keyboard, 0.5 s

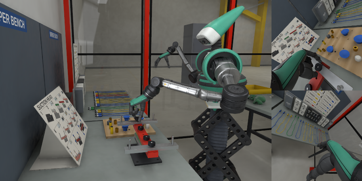R 240 159 1815, 0 100 0, -98 0 18, 96, tips 15 -12 123, 21 106 124, 4 106 125, -13 107 122, -28 104 102. L 10 350 993, -1 100 0, 95 1 -30, 9, tips -3 -31 124, 31 -64 125, 7 -45 74, -10 -41 66, -21 -40 60. Base. Camera 463, 0 20 98, 100 -1 0

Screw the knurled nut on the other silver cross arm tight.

L> x1 thumb 15 -6 -2 index -13 7 -2
